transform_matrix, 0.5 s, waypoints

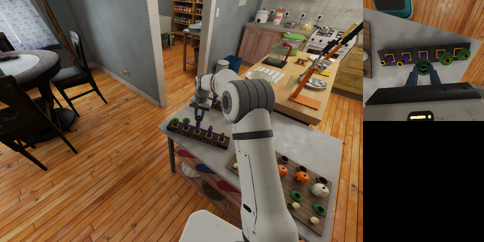R 588 379 174, 0 0 -100, -7 100 0, 27. Base. Camera -4 188 745, 63 33 -71, 46 -89 0
matrix: -0.998 -0.070 0.000 0.588 -0.070 0.998 -0.003 0.379 0.000 -0.003 -1.000 0.174; gripper: 0.027
base: 0.000 0.000 0.000

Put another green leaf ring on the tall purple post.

matrix: -0.997 -0.073 0.002 0.588 -0.073 0.997 -0.002 0.379 -0.002 -0.002 -1.000 0.151; gripper: 0.000
